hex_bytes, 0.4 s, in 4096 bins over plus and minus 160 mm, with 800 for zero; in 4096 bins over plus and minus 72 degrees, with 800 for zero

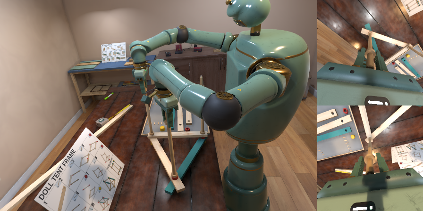R -132 450 1022, 0 100 0, -13 0 -99, 37. L -18 454 692, 0 100 0, -41 0 91, 29. Base. Camera 825, -6 48 88, 99 12 0

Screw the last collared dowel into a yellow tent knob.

7FA7FF8048007FF7CCFFF800800800800800800D3F800800800
